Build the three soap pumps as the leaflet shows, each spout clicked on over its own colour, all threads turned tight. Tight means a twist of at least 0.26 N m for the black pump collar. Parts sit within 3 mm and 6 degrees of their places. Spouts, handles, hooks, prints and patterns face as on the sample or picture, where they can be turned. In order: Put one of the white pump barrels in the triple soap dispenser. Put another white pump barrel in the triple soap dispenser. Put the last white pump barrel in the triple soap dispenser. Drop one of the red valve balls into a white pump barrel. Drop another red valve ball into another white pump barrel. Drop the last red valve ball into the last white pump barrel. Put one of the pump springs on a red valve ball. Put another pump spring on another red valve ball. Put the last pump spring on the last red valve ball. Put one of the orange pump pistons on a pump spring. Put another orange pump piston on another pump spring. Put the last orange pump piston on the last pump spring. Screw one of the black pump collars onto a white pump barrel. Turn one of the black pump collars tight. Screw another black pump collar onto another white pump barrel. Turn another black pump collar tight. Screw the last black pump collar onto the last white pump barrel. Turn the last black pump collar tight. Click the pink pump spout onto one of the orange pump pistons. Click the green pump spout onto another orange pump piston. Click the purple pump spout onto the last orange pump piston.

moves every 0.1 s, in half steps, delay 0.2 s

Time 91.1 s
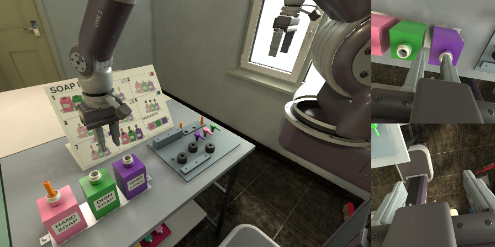C534 R594543441501600500573499568094e616437396 L453588349499600499575501566028e494477332

L575522593
L575522593
L575522593
L575522593504500498500
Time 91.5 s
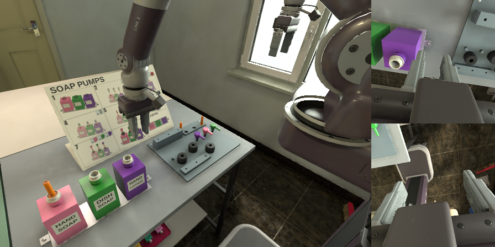C534 R594543442501600500573499568094e616437396 L471593372499600499575501567028e504478349

L575524593
L575524593
L575524593
L574524592
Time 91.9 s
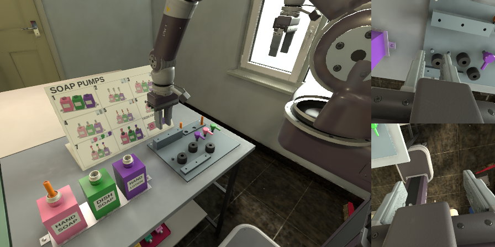C534 R594543442501600500573500568094e616437396 L488599392500600499575501567028e513483362

L574526592
L574526592
L572526593
L572528593
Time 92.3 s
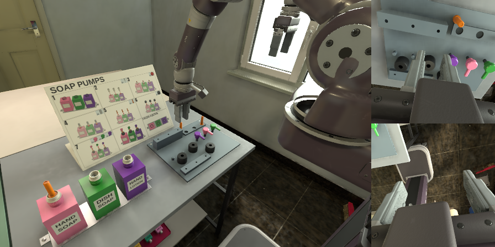C534 R594543442501600500573500568094e616437396 L502604410500600499575501567028e521489372

L572528591
L570528586503498500500
L557524569
L540520549
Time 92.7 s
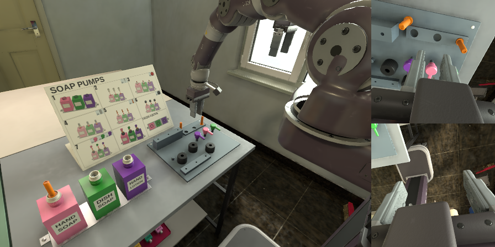C534 R594543442501600500573500568094e616437396 L518610430500600499574501567028e532502382

L520510526
hold
hold
hold
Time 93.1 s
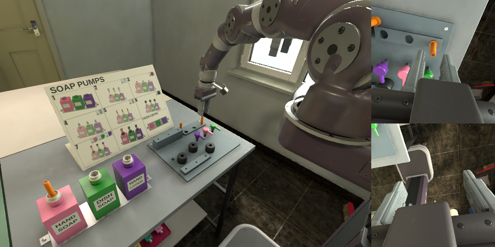C534 R594543442501600500573500568094e616437396 L526614439500600500574500567028e538513386

hold
hold
L500500497
hold
hold
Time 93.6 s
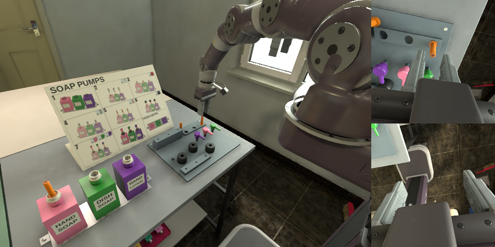C534 R594543442501600500573500568094e616437396 L525614439500600500574500567028e538513386

hold
L501516496
L501532496
L501532499
L501522499
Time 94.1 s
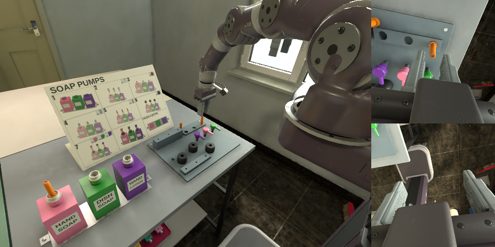C534 R594543442501600500573500568094e616437396 L525616439500600500574500567028e538514386

L500512497
L500502497
hold
hold
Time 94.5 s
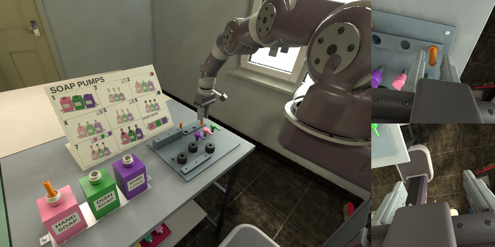C534 R594543442501600500573500568094e616437396 L526621439500600500574500567028e538520386

L500498497500500500481
hold
hold
hold
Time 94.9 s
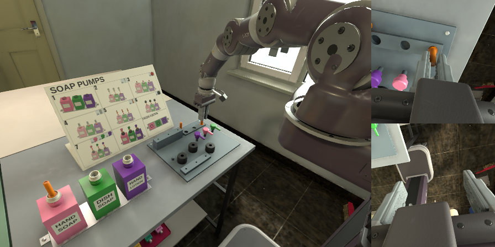C534 R594543442501600500573500568094e616437396 L526621439500600500574500567010e538520386

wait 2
L498476493
L493452486
L474442463
L455444436
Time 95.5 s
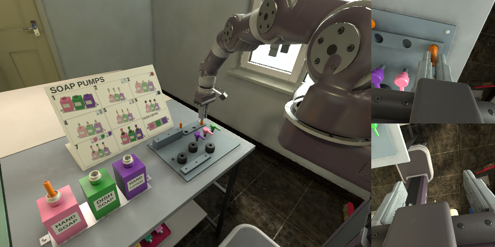C534 R594543442501600500573500568094e616437396 L525616438500600500574500567010e538514386

L440448417
L431452406
L429456402
L430460401
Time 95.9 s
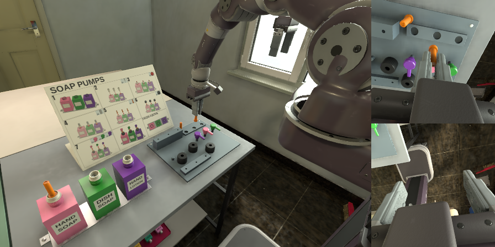C534 R594543442501600500573500568094e616437396 L512605422500600501574499567010e529495379

L429462399
L429464399497502500500
L427466398
L427468398
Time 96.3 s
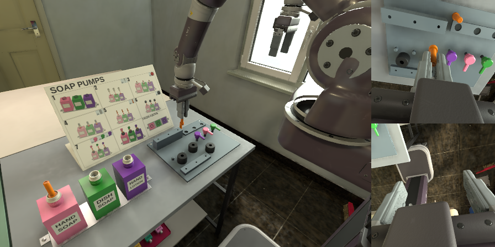C534 R594543442501600500573500568094e616437396 L497597401500600501575499567010e519482367

L426468400
L427470398
L427472398
L427474398
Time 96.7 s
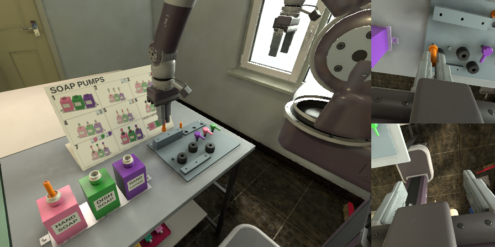C534 R594543442501600500573500568094e616437396 L480590379500600501575499567010e509475352

L426476397
L426478397
L426482397
L426486397
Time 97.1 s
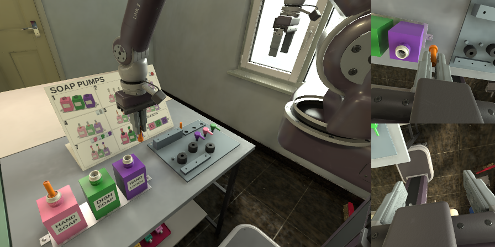C534 R594543442501600500573500568094e616437396 L466585360500600501575499567010e503472341

L426492400
L432500405
L450512429
L471520458
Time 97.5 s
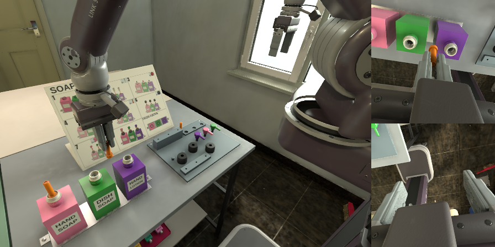C534 R594543441501600500573500568094e616437396 L450583339500600501575499566010e495473328

L488514481
hold
hold
L503498500
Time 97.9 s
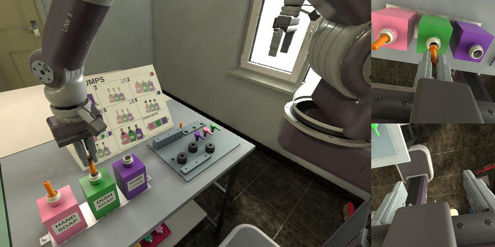C534 R594543441501600500573500568094e616437396 L444587331500600501575499566010e491478322

hold
hold
hold
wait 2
L503508500500500500495
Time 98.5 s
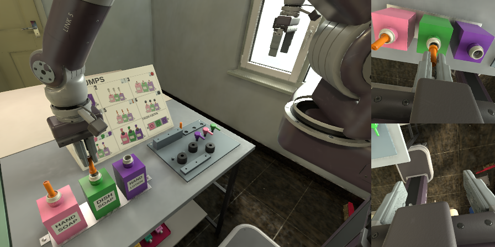C534 R594543441501600500573500568094e616437396 L444587331500600500575500567010e491478322

L501518501500500500495
L501520501500500500495
L503520500
L503524500
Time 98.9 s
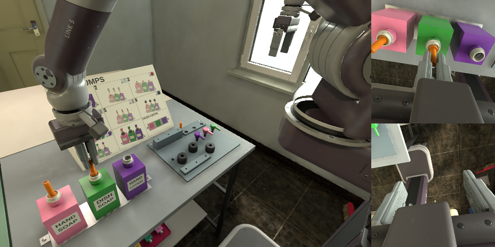C534 R594543441501600500573500568094e616437396 L444590331500600500575500567010e490480322

L503528500
L503524500
L503524500
hold
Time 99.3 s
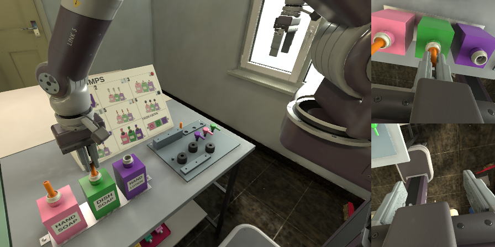C534 R595543441500600500573500568094e616437397 L444592331499600500575500567010e489483322

hold
L503510497
L504500498499500499510
L504496498
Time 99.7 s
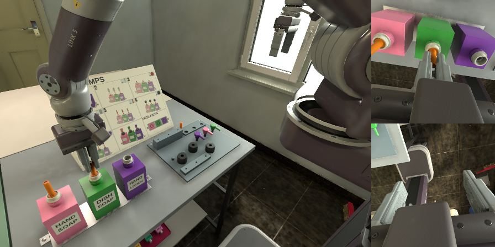C534 R594543441501600500573500568094e616437397 L444592332499600501575500567010e489483322

L501496499
hold
hold
hold
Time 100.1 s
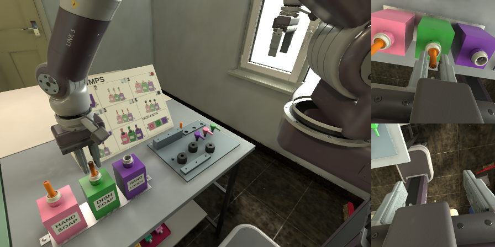C534 R593543442501600500573500568094e616437397 L443592331500600500575500567020e489482323

hold
hold
L504474501
L507452507500504500500
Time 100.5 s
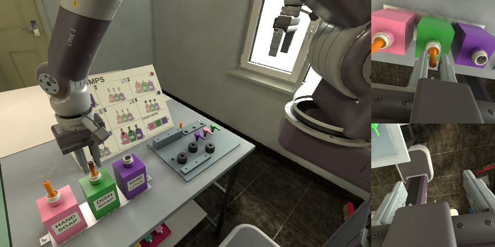C534 R594543441501600500573500568094e616437396 L444592331500600500575500567020e489482323

L520460531500512500500
L538480560500520500508
L553498585500526500500
L561512600501530499500
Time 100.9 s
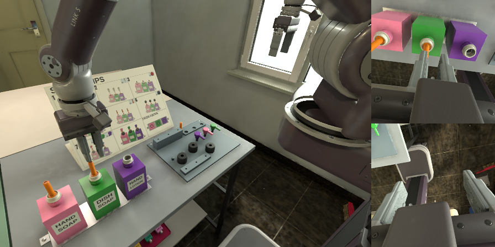C534 R594543441501600500573499568094e616437396 L447585336500600500579500562022e492477324

L563520607501532499500
L564524605500534500500
L566528604500534500500
L564530605503532500500
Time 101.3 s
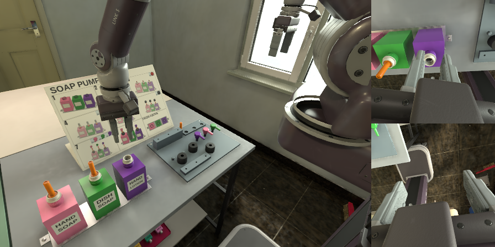C534 R594543442501600500573500568094e616437397 L460588358500600499591501542028e498475337

L564532605503532500500
L563534604501532499500
L563534604501534499500
L563536604503534500500
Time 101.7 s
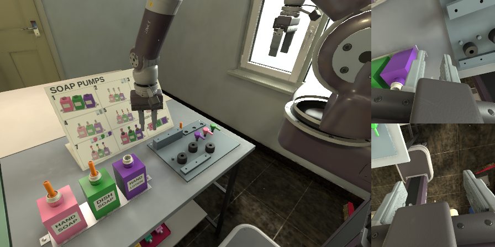C534 R594543442501600500573500568094e616437396 L474595381499600499598501518028e504480352

L563538601503532500500
L561538603503532500500
L560540601503532500500
L557542596503532500500
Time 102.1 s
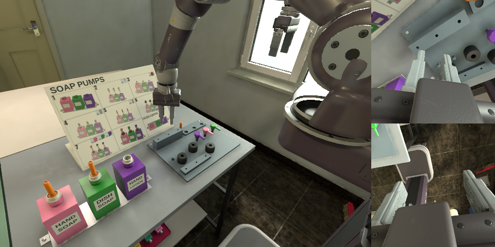C534 R594543442501600500573500568094e616437396 L487603403499600499600500493028e513490367

L545540572501526499500
L531532549501518499500
L516518525
L503504505503502500500
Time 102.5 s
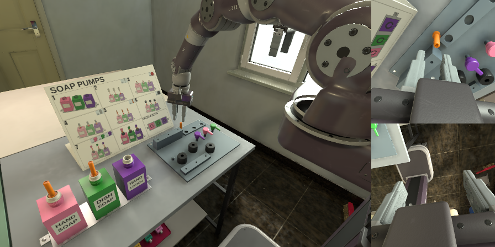C534 R594543442501600500573500568094e616437396 L499612422500600499596500471028e521504377

hold
hold
hold
hold
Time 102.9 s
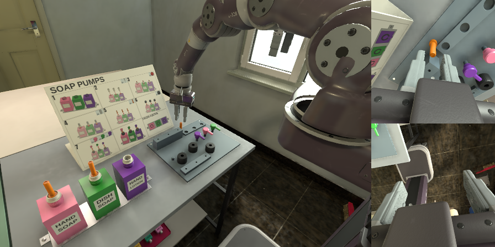C534 R594543442501600500573500568094e616437396 L500614424500600500595500469028e522508379

hold
L500500497
hold
L500498497
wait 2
L500516497
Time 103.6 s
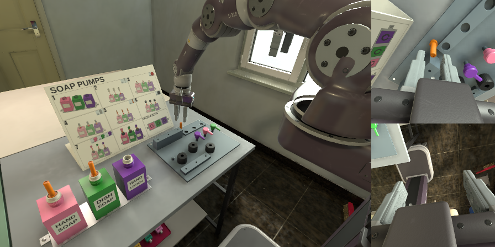C534 R594543442501600500573500568094e616437396 L500614424500600500595500469028e522508379

L500532497
L501530499
L501522499
L501512496
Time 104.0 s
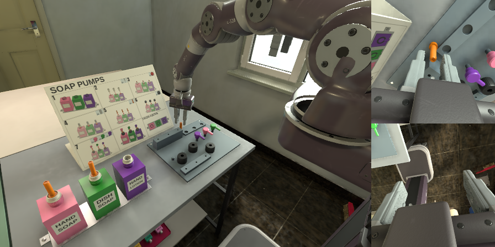C534 R594543442501600500573500568094e616437396 L500619424500600499595500469028e522513379

hold
L501498499
hold
L500498497501500501481
L500498497
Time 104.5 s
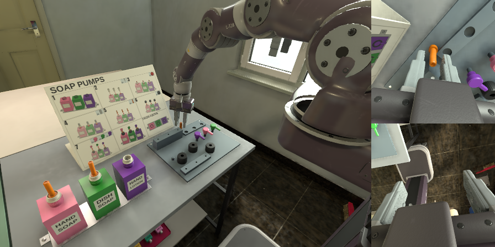C534 R594543442501600500573500568094e616437396 L500621424500600500595500469028e522515379

L501498499500500500500
hold
hold
hold
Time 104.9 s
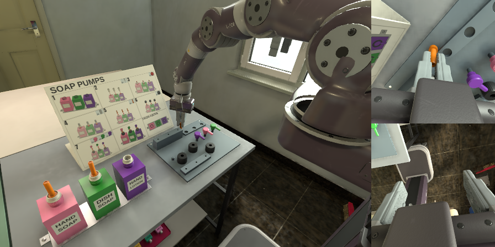C534 R594543442501600500573500568094e616437396 L500621424500600500595500469010e522515379

L498468496500496500500
L497436492500490500500
L490412478500480500500
L483402459500470500500
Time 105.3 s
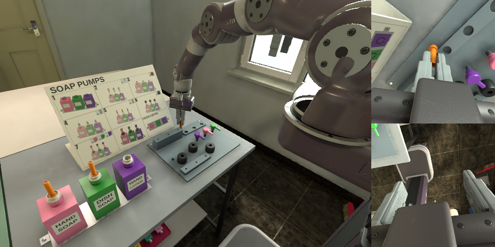C534 R594543442501600500573500568094e616437396 L499617424500600500596500471010e522512379

L471406437500464500500
L462422419499464499500
L456438405499464499500
L451452398499464499500
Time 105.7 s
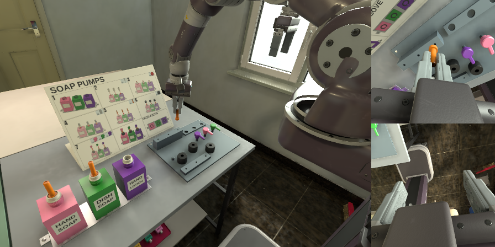C534 R594543442501600500573500568094e616437396 L493595411499600501600501497010e519486370

L451464395499464499500
L451472392499466499500
L449478391497464500500
L448484390497464500500
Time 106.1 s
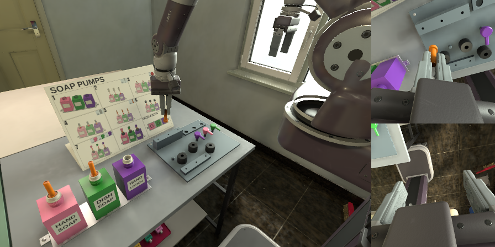C534 R594543442501600500573500568094e616437396 L482587389500600501597500523010e512475357

L449490388500464500500
L449496388500464500500
L449500391497464500500
L453504397497466500500
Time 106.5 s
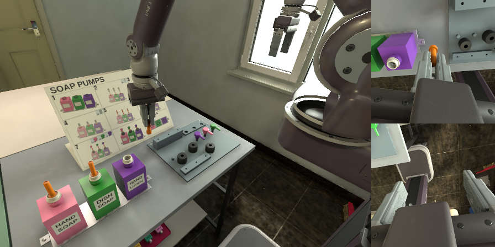C534 R594543442501600500573500568094e616437396 L472585369500600501589499546010e507471346

L462506416497474500500
L474508439499482501500
L488506468499488501500
hold
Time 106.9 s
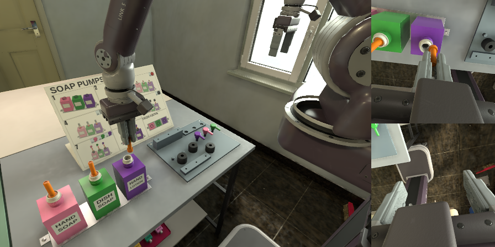C534 R594543441501600500573500568094e616437397 L462586348500600501576499565010e499472332

L501498499
hold
hold
hold
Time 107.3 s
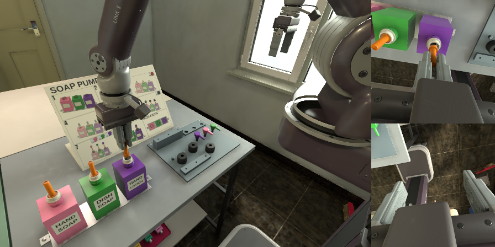C534 R594543442501600500573500568094e616437396 L461587347500600500574500567010e499472332

hold
L504498498
hold
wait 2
L501508501500500500495
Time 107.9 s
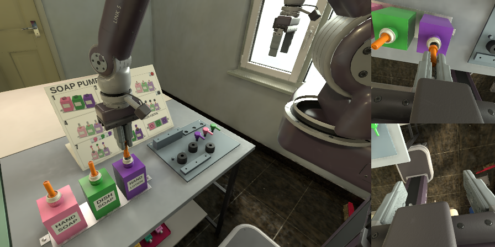C534 R594543441501600500573500568094e616437396 L461587347500600500574500567010e499472332

L501518501500500500495
L503520500500500500495
L503520500
L501522499
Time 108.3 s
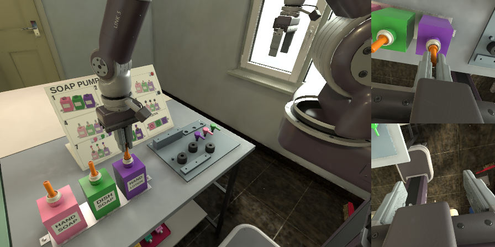C534 R594543441501600500573500568094e616437396 L461590347500600500574500567010e498474332

L501526499
L501526499
hold
hold
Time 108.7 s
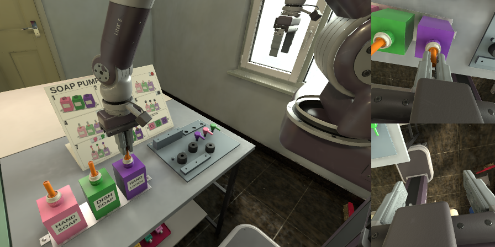C534 R595543441500600500573500568094e616437397 L461592347499600500574500567010e497477333

L503520497
L503516497
L503508497
L503498497499500499510
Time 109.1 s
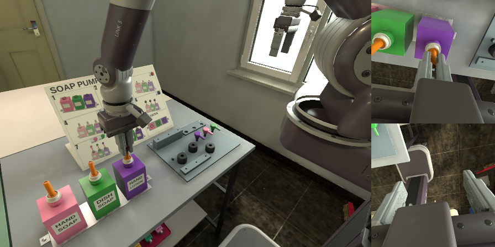C534 R594543441501600500573500568094e616437397 L461592347499600500574500567010e497477333

hold
hold
L504496498
hold
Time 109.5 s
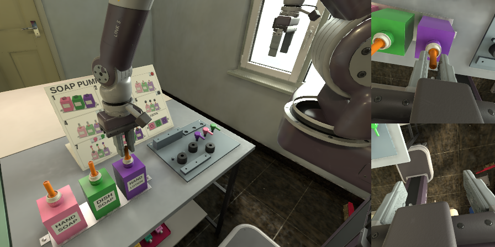C534 R593543442501600500573500568094e616437396 L461593347500600500574500567020e497477333

hold
hold
hold
L503470500
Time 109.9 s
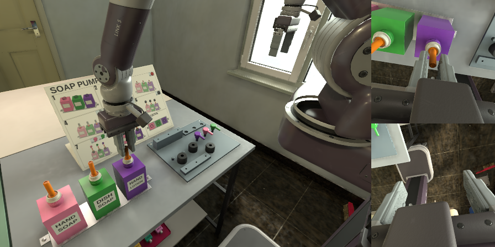C534 R594543441501600500573500568094e616437396 L462592347500600500574500567020e497476333

L507444504501500501534
L525448517
L544472531
L568504550
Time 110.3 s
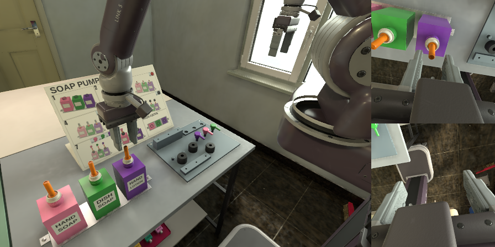C534 R594543441501600500573500568094e616437396 L464584348499600500574500567054e501469333

L585532564
L588554567
L587566564
L584574561
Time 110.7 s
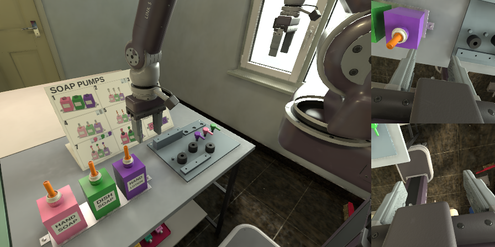C534 R594543442501600500573500568094e616437397 L478588359499600499574501567054e506469340

L579582556
L570590548
L558590543
L538574526
